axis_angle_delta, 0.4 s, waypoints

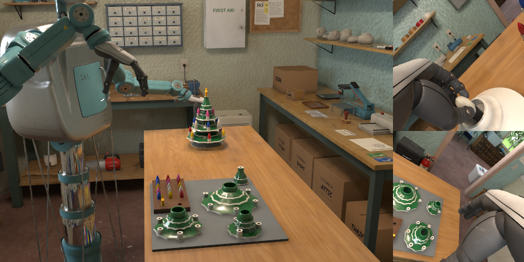R 428 -372 413, 0 0 -100, 100 0 0, 96, tips 15 -12 123, 21 106 124, 4 106 125. L 407 649 83, 31 6 -95, -93 -20 -31, 12, tips 19 -32 124, 25 -61 125, 5 -58 124. Base. Camera 921 -1424 619, -25 93 -28, 97 26 -2

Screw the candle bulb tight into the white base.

right position: 0.1 0.1 0.0; rotation: -0.56 0.82 -0.16 0.1
left position: 0.2 -0.1 -0.7; rotation: 0.10 0.01 -0.99 3.6; gripper: 0.0; thumb: -1.2 -2.9 -1.3; index: -0.4 1.4 -0.6; middle: 0.0 0.9 -0.4
base: 0.0 0.0 0.0
